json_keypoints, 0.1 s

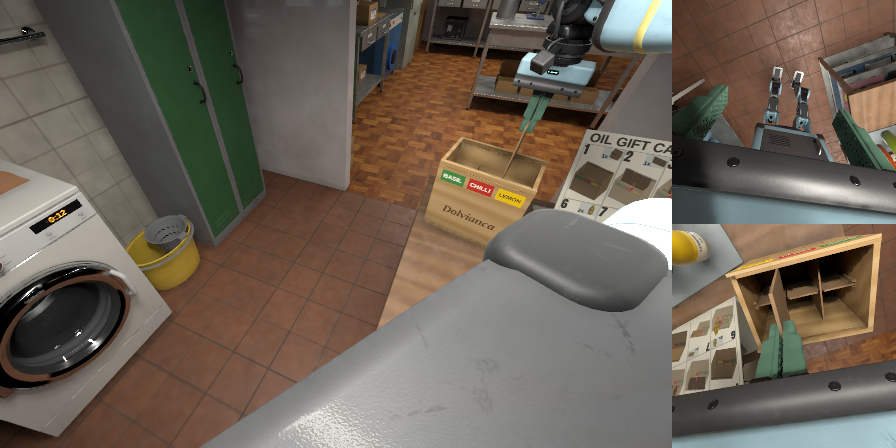R 359 -686 1168, 0 -1 -100, 94 35 0, 2. L 414 122 1383, 0 0 -100, 0 -100 0, 110. Base. Head -33 44. Camera 94 -45 1437, 60 -39 -70, -54 -84 0
{"right": {"points": [358.4, -684.5, 1287.7, 348.5, -689.7, 1167.7, 368.8, -682.0, 1167.7]}, "left": {"points": [414.3, 121.5, 1502.8, 414.3, 56.6, 1382.7, 414.2, 186.6, 1382.8]}, "base": [0.0, 0.0, 0.000], "head": [-0.575, 0.768]}

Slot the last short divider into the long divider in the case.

{"right": {"points": [358.2, -684.5, 1260.7, 349.3, -689.4, 1140.7, 368.0, -682.3, 1140.7]}, "left": {"points": [414.2, 121.7, 1502.7, 414.3, 56.7, 1382.7, 414.2, 186.7, 1382.7]}, "base": [0.0, 0.1, 0.000], "head": [-0.572, 0.766]}
